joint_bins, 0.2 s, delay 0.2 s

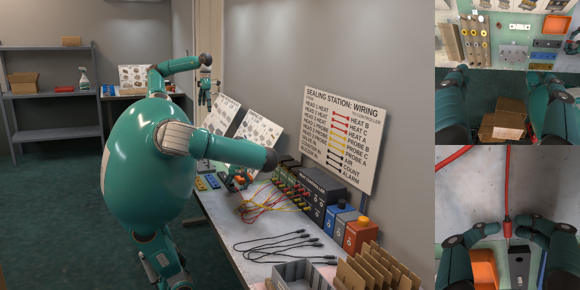R joints 82 27 -80 103 71 -84 -86, 359 19 0, 0 -2 -100, -100 1 0, 21, tips 0 -19 129, 12 18 130, -12 19 130. L joints 94 110 -53 124 -58 103 -46, 300 360 337, 0 0 -100, 0 -100 0, 126, tips 0 75 145, 12 -74 147, -12 -74 147. Torso joints 468. Base. Camera -164 -1268 733, 29 89 -34, 95 -31 1

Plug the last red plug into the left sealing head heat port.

128 129 128 128 128 128 128 33 128 131 129 128 126 129 128 125 128 128 128 128 128 128 128 128 255 128 128 128 128 128 128 128 128 128 128 128 128 128
